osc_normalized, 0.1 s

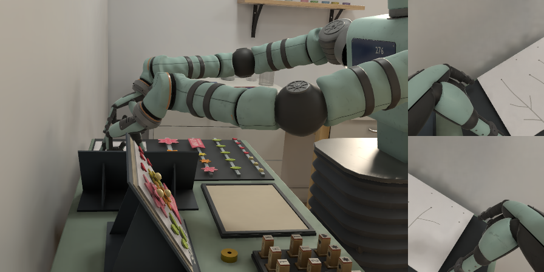R 678 -265 843, -1 34 -94, 100 1 0, 61, tips 13 -11 103, 13 89 104, 5 37 62. L 677 -39 843, 0 -34 -94, -100 0 0, 61, tips 13 11 103, 13 -89 104, 5 -37 62. Base. Camera 658 920 1152, -17 -95 -26, -99 16 5

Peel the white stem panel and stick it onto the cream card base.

[-0.001, -0.004, -0.003, 0.000, 0.000, 0.000, -0.51, 0.000, 0.000, 0.000, 0.000, 0.000, 0.000, 0.000, 0.000, 0.000, 0.000, 0.000, 0.000, 0.000, 0.000, 0.000, -0.50, 0.000, 0.000, 0.000, 0.000, 0.000, 0.000, 0.000, 0.000, 0.000, 0.000, 0.000, 0.000]
